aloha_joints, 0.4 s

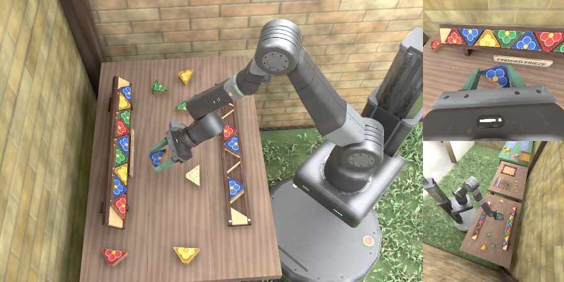R joints 61 49 88 110 27 49, 465 -478 81, 73 -42 -54, -49 -87 0, 62. Torso joints 420. Base. Camera 845 130 1264, -39 -37 -84, -68 73 0
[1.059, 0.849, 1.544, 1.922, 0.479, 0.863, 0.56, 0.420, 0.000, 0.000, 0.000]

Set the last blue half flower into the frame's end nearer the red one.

[1.262, 0.808, 1.601, 1.650, 0.687, 0.914, 0.47, 0.420, 0.000, 0.000, 0.000]
